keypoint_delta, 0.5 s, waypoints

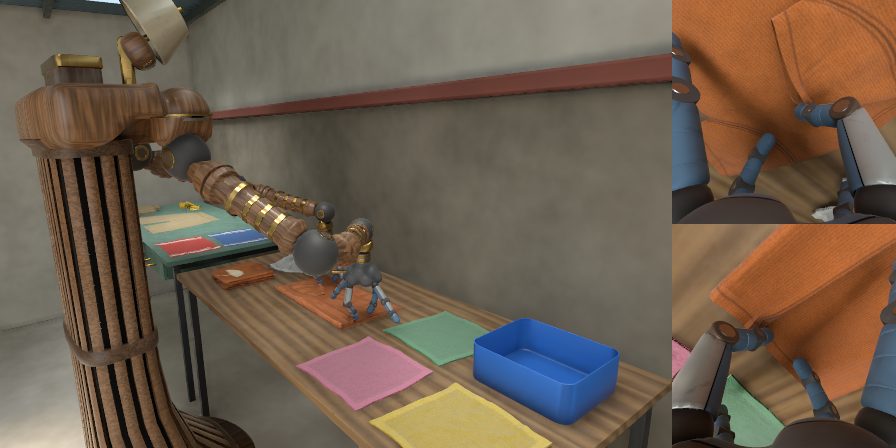R 68 621 1408, -1 100 0, 73 1 68, 45, tips 0 -32 179, 146 0 157, 0 33 178, -146 0 157. L -58 623 1746, 0 100 0, -82 0 -57, 45, tips 0 32 179, 143 0 161, 0 -32 179, -147 0 157. Base. Camera 649, -1 22 98, 100 4 0

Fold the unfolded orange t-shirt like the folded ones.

R528472520495500503511499497t500500500i501500500m500500500r500500500 L530473520500499501500499501t500500500i504500496m500500500r500500500
